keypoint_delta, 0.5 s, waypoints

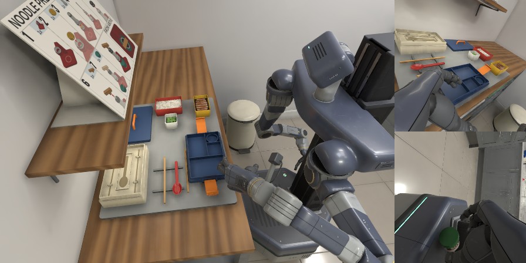R 591 1231 818, -44 72 -54, 78 0 -63, 48, tips 15 3 125, 16 90 126, 6 43 74, -10 40 66, -21 39 60. L 108 626 454, 20 57 80, 97 0 -25, 88, tips 15 5 125, 24 -98 126, 6 -98 126, -10 -40 66, -22 -39 59. Base. Camera 1534, -4 72 70, 100 5 0

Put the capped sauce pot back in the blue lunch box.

R496509493503498498492498504t500505500i500496500m500500501r500501500l500500500 L500500500t500500500i500500500m500500500r500500500l500500500 B500500500
